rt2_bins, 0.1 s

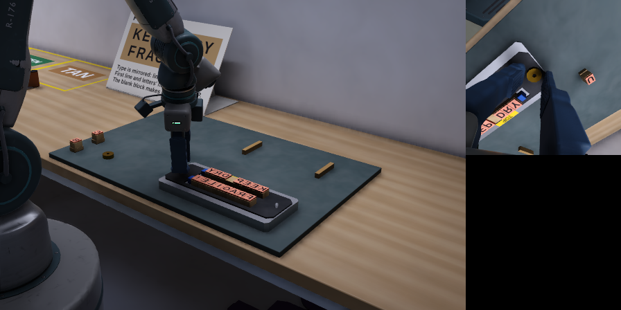R 447 23 60, 16 13 -98, 76 62 21, 31. Base. Camera -260 -699 523, 70 58 -41, 64 -77 1

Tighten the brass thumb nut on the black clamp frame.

0 126 129 128 129 129 170 168 128 128 128
